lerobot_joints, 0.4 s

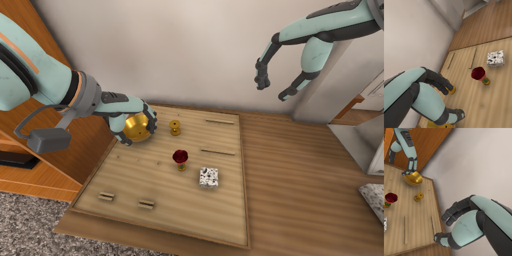R joints 130 83 -61 119 128 -91 65, 516 -132 250, 4 3 -100, 82 57 5, 23, tips 13 22 105, 20 57 105, 5 58 105. L joints 107 78 -52 127 115 -83 58, 512 112 140, 0 0 -100, -71 71 0, 39, tips 13 -14 104, 20 -65 106, 5 -65 105. Torso joints 46. Base. Head 0 21. Camera 316 0 372, 68 0 -73, 0 -100 0
{"right_j1.pos": 130.2, "right_j2.pos": 82.8, "right_j3.pos": -60.8, "right_j4.pos": 118.9, "right_j5.pos": 128.0, "right_j6.pos": -91.4, "right_j7.pos": 65.3, "right_grip.pos": 29, "right_thumb_x.pos": 12.9, "right_thumb_y.pos": 21.7, "right_thumb_z.pos": 104.6, "right_index_x.pos": 19.7, "right_index_y.pos": 57.5, "right_index_z.pos": 105.0, "right_middle_x.pos": 5.2, "right_middle_y.pos": 57.6, "right_middle_z.pos": 104.9, "left_j1.pos": 107.1, "left_j2.pos": 78.4, "left_j3.pos": -52.3, "left_j4.pos": 127.2, "left_j5.pos": 114.7, "left_j6.pos": -83.1, "left_j7.pos": 57.7, "left_grip.pos": 48, "left_thumb_x.pos": 13.0, "left_thumb_y.pos": -13.8, "left_thumb_z.pos": 104.3, "left_index_x.pos": 19.5, "left_index_y.pos": -65.2, "left_index_z.pos": 105.5, "left_middle_x.pos": 5.1, "left_middle_y.pos": -65.2, "left_middle_z.pos": 105.0, "t1.pos": 46.2, "forward.pos": 0.0, "left.pos": 0.0, "turn_left.pos": 0.0, "pan.pos": -0.1, "tilt.pos": 21.4}

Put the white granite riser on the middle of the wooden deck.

{"right_j1.pos": 130.2, "right_j2.pos": 82.8, "right_j3.pos": -60.8, "right_j4.pos": 118.9, "right_j5.pos": 128.0, "right_j6.pos": -91.4, "right_j7.pos": 65.3, "right_grip.pos": 66, "right_thumb_x.pos": 12.8, "right_thumb_y.pos": 6.5, "right_thumb_z.pos": 104.6, "right_index_x.pos": 19.7, "right_index_y.pos": 72.2, "right_index_z.pos": 105.0, "right_middle_x.pos": 5.2, "right_middle_y.pos": 72.3, "right_middle_z.pos": 104.9, "left_j1.pos": 117.2, "left_j2.pos": 65.0, "left_j3.pos": -64.4, "left_j4.pos": 131.9, "left_j5.pos": 102.9, "left_j6.pos": -93.7, "left_j7.pos": 95.9, "left_grip.pos": 76, "left_thumb_x.pos": 13.1, "left_thumb_y.pos": -1.6, "left_thumb_z.pos": 104.3, "left_index_x.pos": 19.5, "left_index_y.pos": -76.4, "left_index_z.pos": 105.5, "left_middle_x.pos": 5.1, "left_middle_y.pos": -76.4, "left_middle_z.pos": 104.9, "t1.pos": 46.1, "forward.pos": 0.0, "left.pos": 0.0, "turn_left.pos": 0.0, "pan.pos": 0.0, "tilt.pos": 21.5}
